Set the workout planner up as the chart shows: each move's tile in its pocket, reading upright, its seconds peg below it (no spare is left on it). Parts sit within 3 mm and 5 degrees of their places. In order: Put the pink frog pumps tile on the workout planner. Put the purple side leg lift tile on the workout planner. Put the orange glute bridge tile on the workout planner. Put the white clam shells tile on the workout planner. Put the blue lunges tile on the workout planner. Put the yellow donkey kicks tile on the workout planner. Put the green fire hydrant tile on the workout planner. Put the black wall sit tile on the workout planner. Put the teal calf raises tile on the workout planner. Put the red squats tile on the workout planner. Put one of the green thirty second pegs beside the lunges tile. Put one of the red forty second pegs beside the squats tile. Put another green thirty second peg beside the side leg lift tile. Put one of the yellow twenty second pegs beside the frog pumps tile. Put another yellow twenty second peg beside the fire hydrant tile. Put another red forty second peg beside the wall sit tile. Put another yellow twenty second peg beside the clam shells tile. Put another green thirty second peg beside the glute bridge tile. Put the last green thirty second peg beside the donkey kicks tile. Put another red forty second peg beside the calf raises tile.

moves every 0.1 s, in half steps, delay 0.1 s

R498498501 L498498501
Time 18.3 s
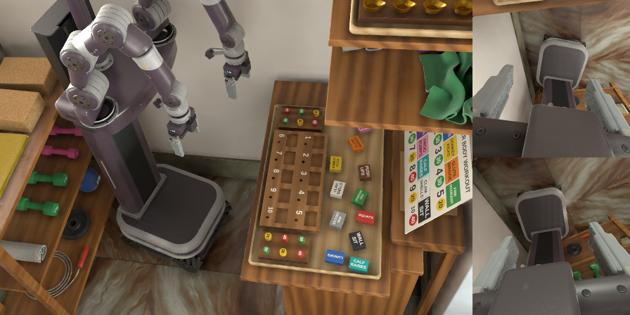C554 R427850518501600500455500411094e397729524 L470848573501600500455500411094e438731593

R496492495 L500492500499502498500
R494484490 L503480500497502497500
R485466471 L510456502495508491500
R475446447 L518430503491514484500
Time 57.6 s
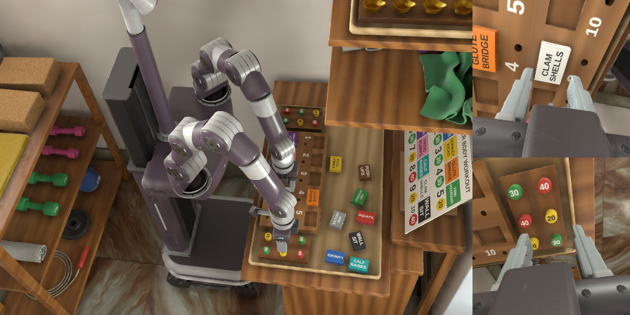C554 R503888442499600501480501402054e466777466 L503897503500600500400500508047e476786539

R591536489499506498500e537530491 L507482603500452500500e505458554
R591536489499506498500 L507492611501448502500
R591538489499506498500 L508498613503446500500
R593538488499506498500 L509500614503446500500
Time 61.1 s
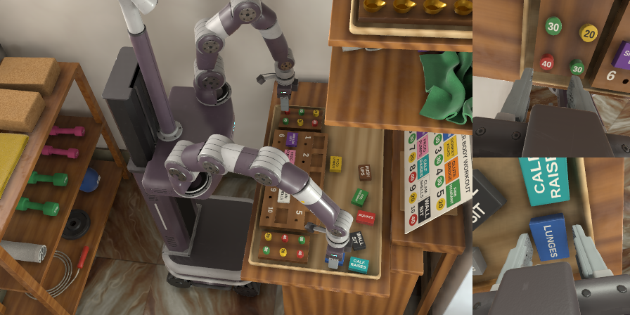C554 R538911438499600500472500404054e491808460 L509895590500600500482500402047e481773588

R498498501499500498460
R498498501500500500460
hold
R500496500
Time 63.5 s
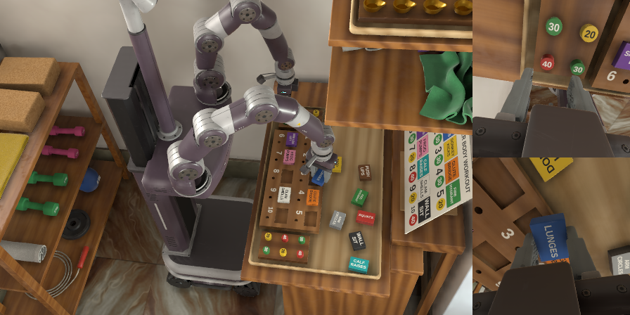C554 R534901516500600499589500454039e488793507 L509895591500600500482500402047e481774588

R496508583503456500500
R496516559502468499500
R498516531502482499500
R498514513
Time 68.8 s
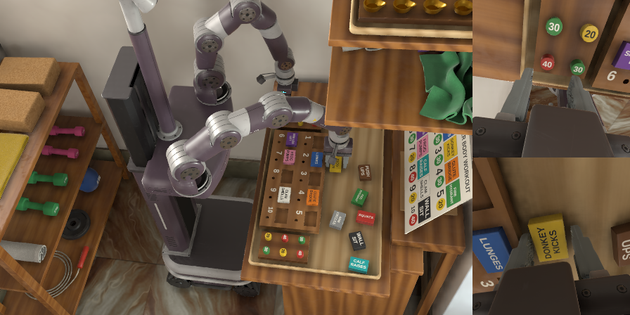C554 R550911529500600500599500483050e498811513 L509895591500600500482500402047e481774588

R499498498500500500460
R497498500500500500490
R497496500500500500490
R497486500502500499490
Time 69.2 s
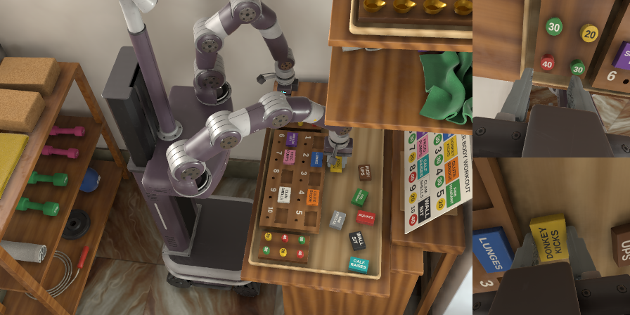C554 R550911529499600500599501484039e498811513 L509895591500600500482500402047e481774588

R499474498
R497458497500504500500
R496446495498510501500
R492458494498528501500
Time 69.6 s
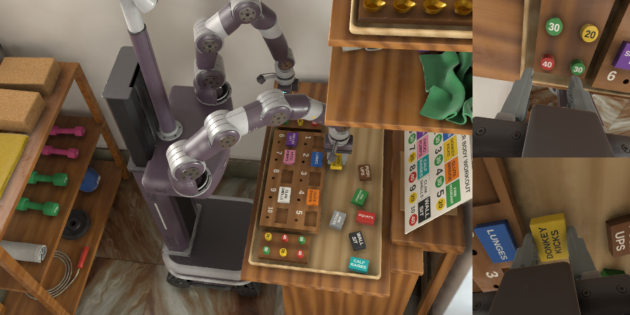C554 R550903528500600500598500481039e496806512 L509895591500600500482500402047e481774588

R486476491500550500500
R481492487500568500500
R480496486500578500500
R478498484498584501500
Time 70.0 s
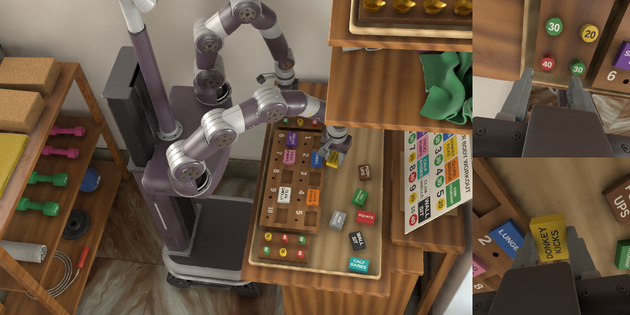C554 R547900526500600500580500440039e494801511 L509895591500600500482500402047e481774588

R478498484498586501500
R478498484499584498500
R478500484499584498500
R478498484500586500500
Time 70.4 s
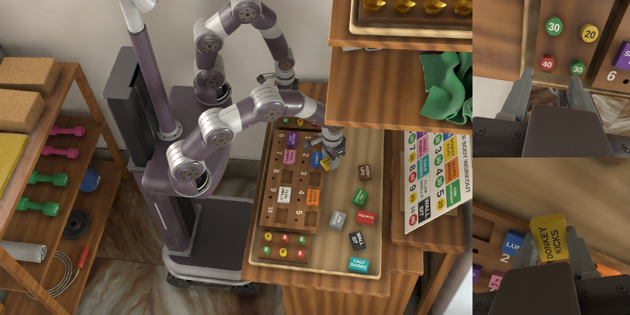C554 R543900523500600500531500405039e492798509 L509895591500600500482500402047e481774588

R478498484500586500500
R478498484498586501500
R478498484498584501500
R478498484500584500500
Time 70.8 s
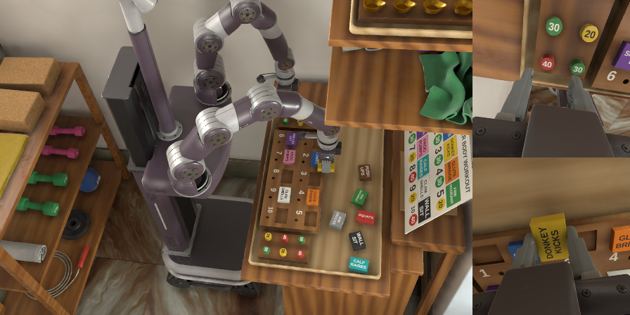C554 R539900520500600500470500405039e490796508 L509895591500600500482500402047e481774588

R478498484500586500500
R478498484500586500500
R478498484500586500500
R478498484500584500500
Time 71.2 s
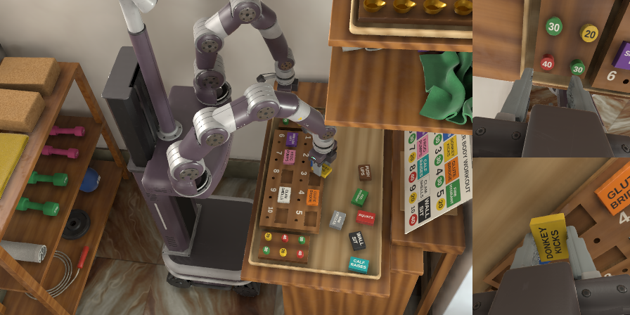C554 R535900517500600500421500439039e488793506 L509895591500600500482500402047e481774588

R480496486497586500500
R480498486497584500500
R480502486500580500500
R481510487500566500500
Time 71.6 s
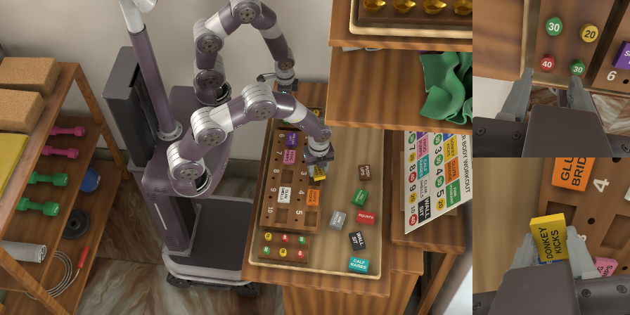C554 R531901514500600500400500494039e486791504 L509895591500600500482500402047e481774588

R486516491500548500500
R493514495500526500500
R496510498
R497506500499502498500
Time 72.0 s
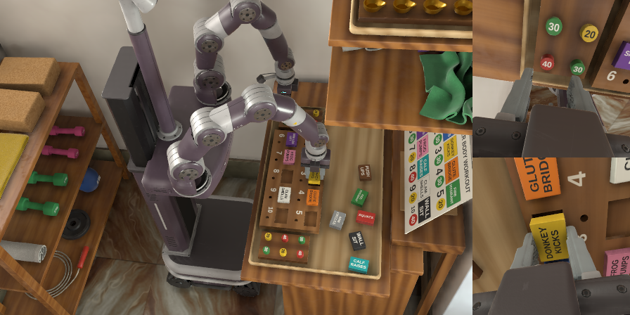C554 R529904513500600500402500517039e487792504 L509895591500600500482500402047e481774588

hold
R499498498500500500500
hold
hold
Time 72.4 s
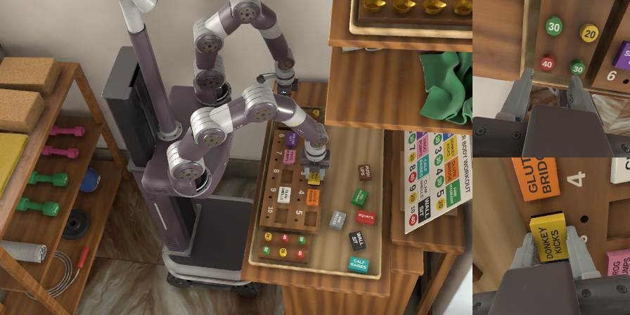C554 R529904513500600500402500518039e487792504 L509895591500600500482500402047e481774588

R499502498
R500506500500502500500
R500508500
R497510500
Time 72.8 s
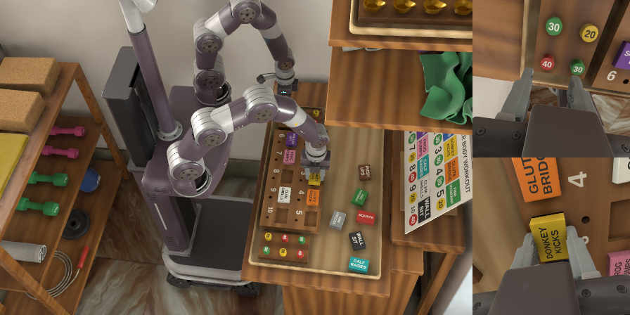C554 R530905513500600500402500519039e488793504 L509895591500600500482500402047e481774588

R497512500
R499512498
hold
hold
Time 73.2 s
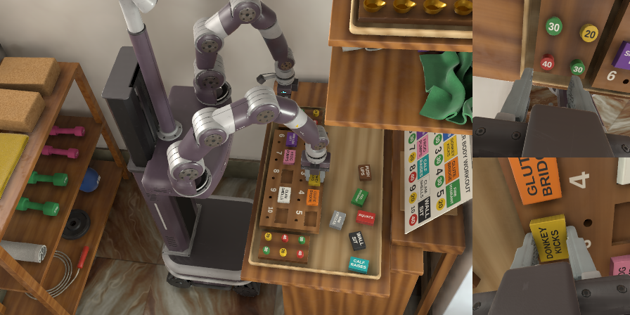C554 R530907513500600500402500519039e489795504 L509895591500600500482500402047e481774588

L499500498
hold
R497502500500500500510
R497502500500500500508
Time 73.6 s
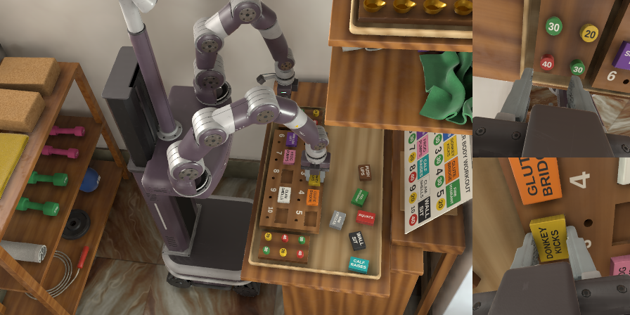C554 R530908513500600500402500519049e489795504 L509895591500600500482500402047e481774588

R497498500
R497492500
R499482498
R503472495500502500500
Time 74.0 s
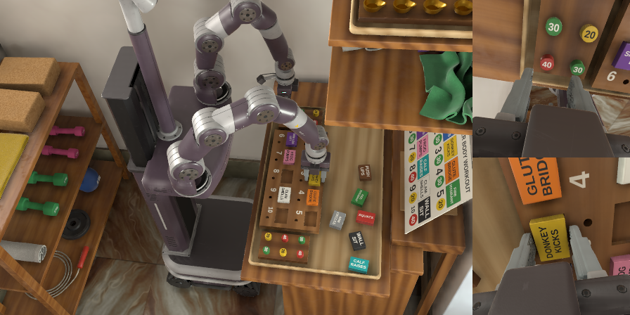C554 R530906513500600500402500519047e488794504 L509895591500600500482500402047e481774588

R515468490502504499500
R537478478504510499500
R558492466509516498500
R575500455511520498500
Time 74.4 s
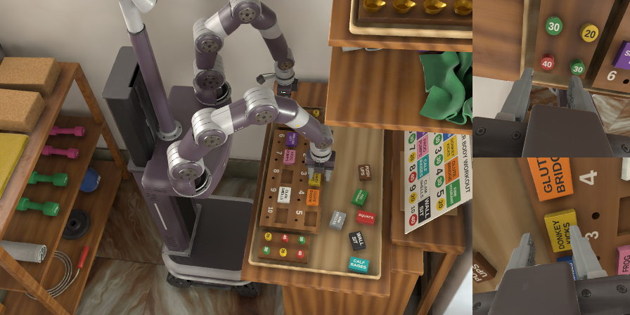C554 R537902509501600503403500525047e489794500 L509895591500600500482500402047e481774588

R581500450512522495500
R584498450510524494500
R586498449510524494500
R580502452510522494500
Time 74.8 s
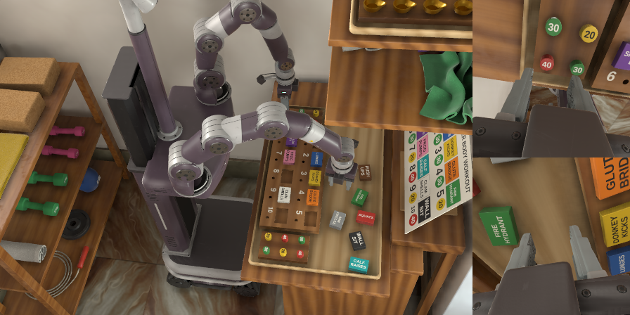C554 R555902499504599511409499541047e497803492 L509895591500600500482500402047e481774588

R569504458509518495500
R549502471506512495500
R528502483502508496500
R510500494500504497500
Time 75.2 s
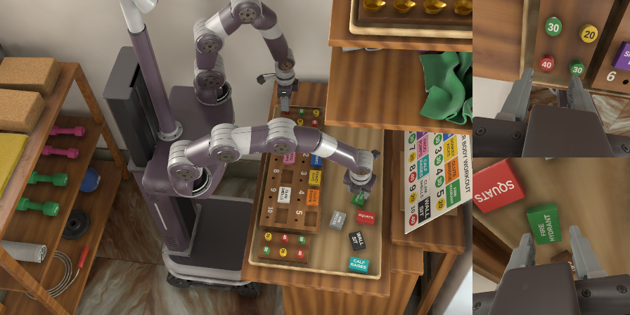C554 R566903492508599515413499549047e501811487 L509895590500600500482500402047e481774588

hold
hold
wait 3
R498498501
hold
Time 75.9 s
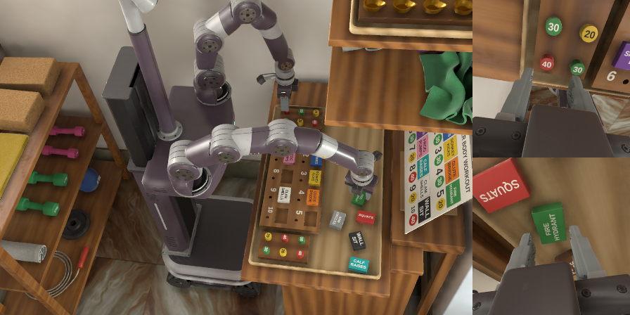C554 R566903492508599515413500550047e501812487 L509895591500600500482500402047e481774588

hold
hold
R497504500500500500507
R497510500
R497522500
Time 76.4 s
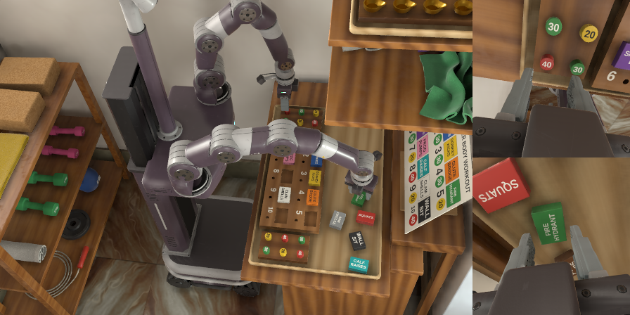C554 R566904493508599515413500550054e501812487 L509895591500600500482500402047e481774588

R499528498
R497528497
R497518500
R497508500
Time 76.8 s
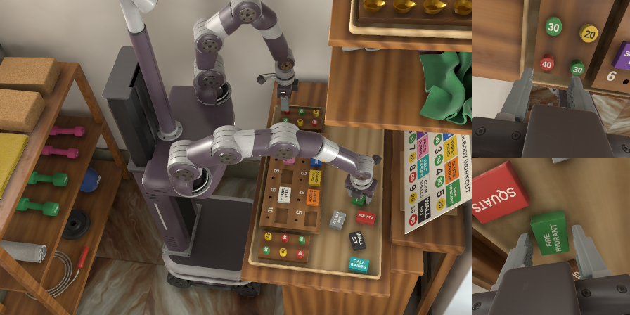C554 R566910492508599515413500550054e502816487 L509895591500600500482500402047e481774588

hold
hold
hold
R497498500500500500460
R497498500500500500460
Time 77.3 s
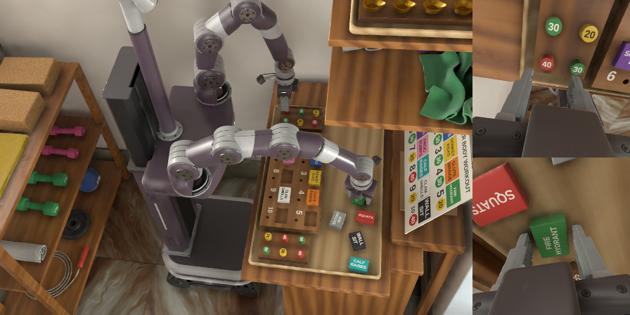C554 R566910492508599515413500550052e503816487 L509895591500600500482500402047e481774588

R497498500500500500460
R497498500500500500490
R497494500500500500490
R499482498502500499490
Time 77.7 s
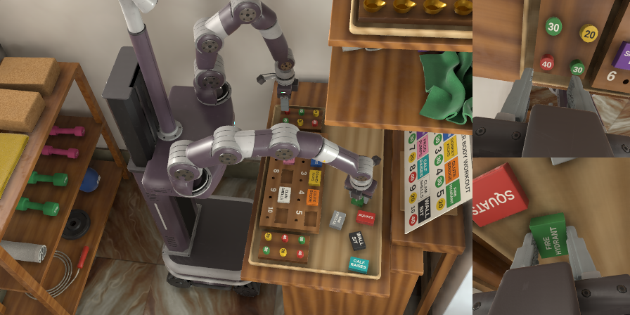C554 R566910492508599515413500550039e502816487 L509895591500600500482500402047e481774588

R497466500
R493448498500498500500
R476450491500494500500
R452466481500490500500
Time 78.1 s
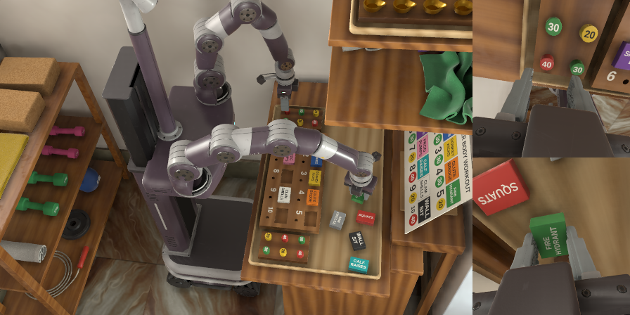C554 R564901492509598515412500548039e500809486 L509895591500600500482500402047e481774588

R427486471500486500500
R410494461498480501500
R401498459500478503500
R399498458501478502500
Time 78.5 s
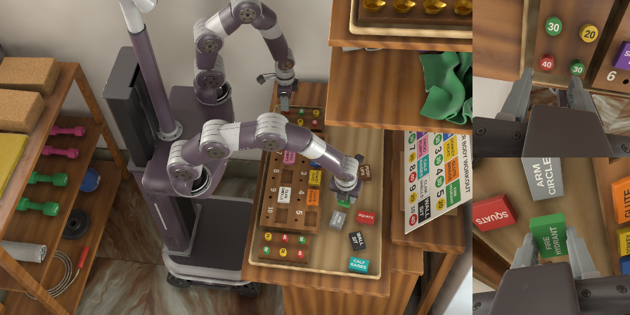C554 R547900485507598516407501537039e492797482 L509895591500600500482500402047e481774588

R399498458501478502500
R399500458498478501500
R410506464498480501500
R431514473500484503500
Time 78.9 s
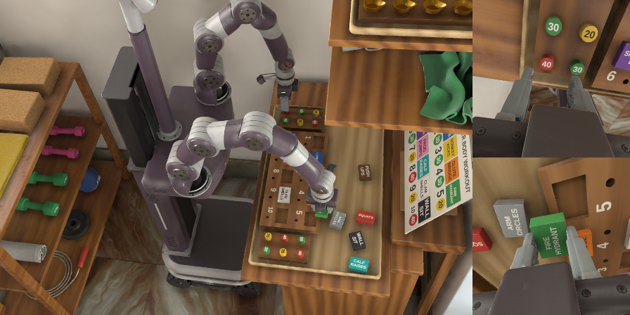C554 R528900476505598517403501523039e483789477 L509895590500600500482500402047e481774588

R456518483500490503500
R478516490
R492508497
R497502500
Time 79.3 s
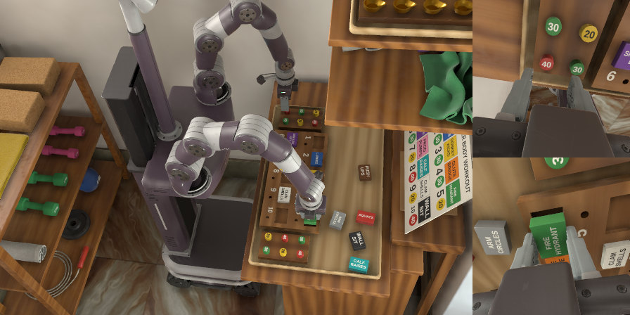C554 R522903474503598517402500518039e482790475 L509895590500600500482500402047e481774588

hold
hold
R499500498
R500504497
R499508498
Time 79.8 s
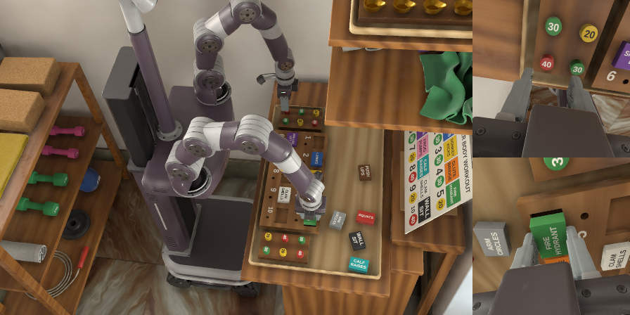C554 R522904473503599517402500518039e483790475 L509895590500600500482500402047e481774588

R499510498
R498510501
R498510501
hold
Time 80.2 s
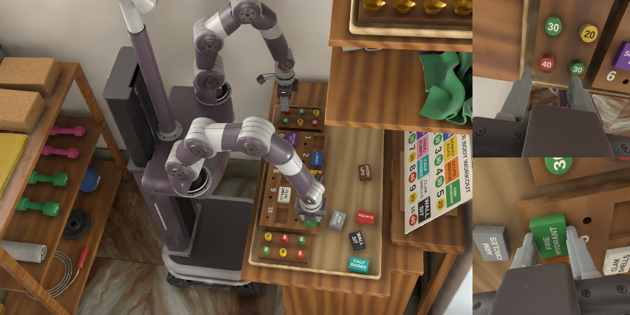C554 R522907473503599517402500518039e484792474 L509895590500600500482500402047e481774588

hold
hold
R497500500500498500515
hold
hold
